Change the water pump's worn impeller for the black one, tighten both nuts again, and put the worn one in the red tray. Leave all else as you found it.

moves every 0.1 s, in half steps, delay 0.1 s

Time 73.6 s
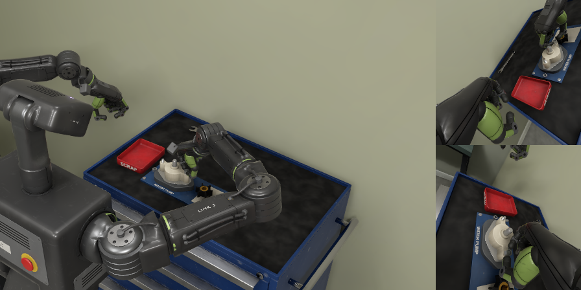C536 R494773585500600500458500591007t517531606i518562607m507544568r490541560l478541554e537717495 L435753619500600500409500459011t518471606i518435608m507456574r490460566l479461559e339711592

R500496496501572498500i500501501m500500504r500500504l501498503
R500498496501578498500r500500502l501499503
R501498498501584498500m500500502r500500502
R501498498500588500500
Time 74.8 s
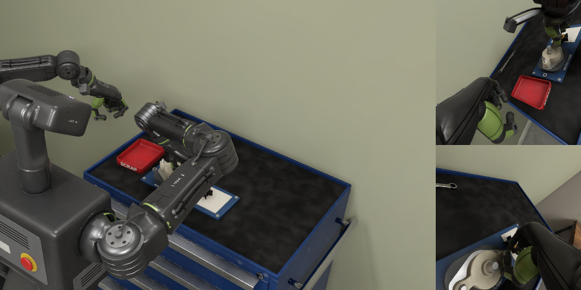C536 R494772584500600500599500489002t517534607i518559608m507544574r490541566l479539559e512709524 L434753619500600500409500459011t518471606i518435608m507456574r490460566l479461559e339711592

R505500496499450502500t501503498i501497498m500500497r500500497e521478477
R505500496499404502500t500504499i500496499m500500497l500500497
R504500497499388502500t500506498m500500497r500500497
R504500497499382502500t500507497i500496498l500501498
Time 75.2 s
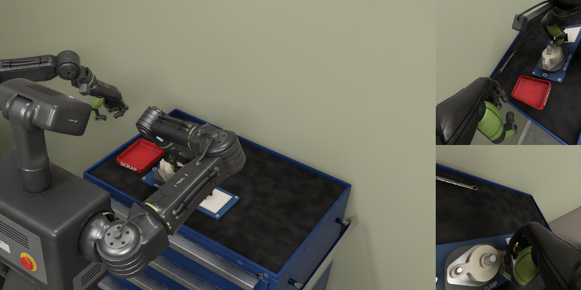C536 R494772584500600500594500533002t518534606i519558607m507544571r490541563l478539557e516706520 L435753619500600500409500459011t518471606i518435608m507456574r490460566l479461559e339711592

R501502498499382502500t500508497i501495498m500500498r500501498
R501502498499384502500t500508496i501494497m500500498r500501498l500501498e561518421
R501502498501398503500t500509496i501493497m500500497r500501498
R499502497501410503500r500501498l501500498
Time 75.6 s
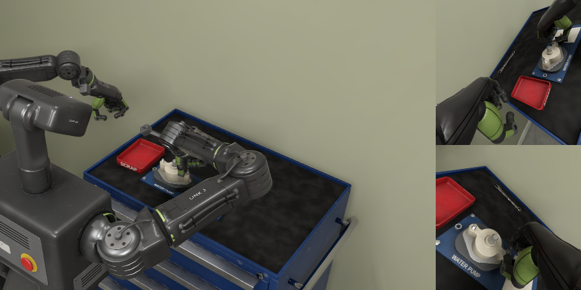C536 R494772585500600500537500593002t518534606i518558607m507544568r490542561l478540555e531708503 L435753619500600500409500459011t518471606i518435608m507456574r490460566l479461559e339711592

R499502497501414503500t500510495i501492496m500500497r499501498e523520464
R499504497501420503500i502491496r499501497l500501498
R499504497502426501500m500501498
R499504497502432501500t500507496i501494497l500500499
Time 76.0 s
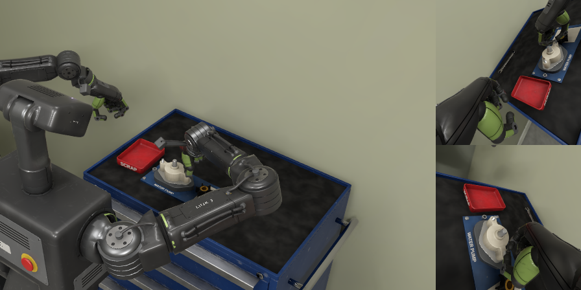C536 R494772585500600500476500597002t518534606i519558607m507544565r490543558l478541553e536712495 L435753619500600500409500459011t518471606i518435608m507456574r490460566l479461559e339711592

R498504495501460503500t500502499i500498499m500500501r500500501l501499501
R500504496500494500500t500499500i499501500
R500502496498532499500t500496500i499503500
R500502496500560500500e497484501
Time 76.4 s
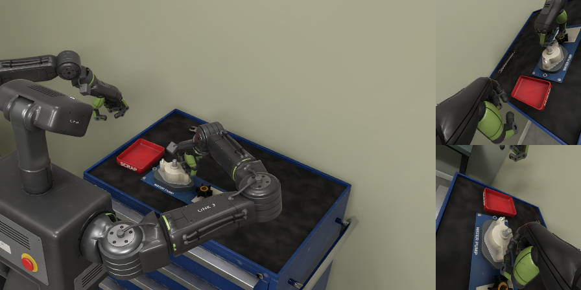C536 R494772585500600500458500591002t518534606i518559607m507544566r490543558l479540553e537716495 L435753619500600500409500459011t518471606i518435608m507456574r490460566l479461559e339711592

R500498496503572499500
R502496496501578498500i500501500r500500501
R502496496500584500500i500501500m500500502r500500502l500500502
R501496498500590500500
